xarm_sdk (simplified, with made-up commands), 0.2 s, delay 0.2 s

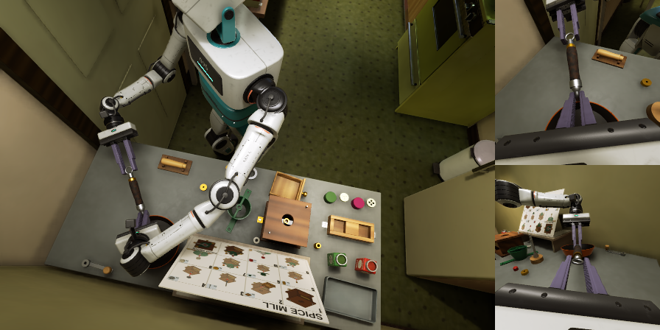R 539 55 958, 23 95 -23, 94 -27 -18, 30. L 580 224 915, -16 -66 -74, -97 23 0, 11. Base. Camera 408 559 1866, -25 -28 -93, -82 57 5
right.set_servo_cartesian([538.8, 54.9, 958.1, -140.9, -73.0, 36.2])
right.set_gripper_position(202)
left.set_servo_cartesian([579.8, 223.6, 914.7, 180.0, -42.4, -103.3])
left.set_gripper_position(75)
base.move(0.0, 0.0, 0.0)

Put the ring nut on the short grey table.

right.set_servo_cartesian([538.5, 55.2, 959.2, -250.1, -48.0, 151.4])
right.set_gripper_position(1)
left.set_servo_cartesian([579.2, 222.8, 915.1, 179.9, -42.4, -103.2])
left.set_gripper_position(1)
base.move(-0.1, 0.0, 0.0)
